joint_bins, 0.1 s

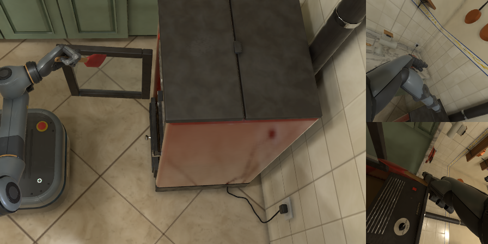R joints 25 28 -91 104 -73 -71 33, 399 74 862, 96 -22 -16, 26 94 24, 0, tips 68 95 79, 25 44 62, 6 45 58, -14 42 50. L joints -22 92 78 132 -114 90 -41, 432 330 1353, 95 -22 -24, -20 -97 11, 96, tips 17 13 122, 29 -106 124, 6 -107 125, -18 -107 121. Torso joints 639. Camera 528 -543 1997, 12 35 -93, 99 -7 10

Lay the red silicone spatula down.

127 123 131 130 131 126 123 0 128 128 128 128 128 128 128 128 128 128 128 128 128 128 128 128 128 128 128 255 128 128 128 128 128 128 128 128 128 128 128 128 128
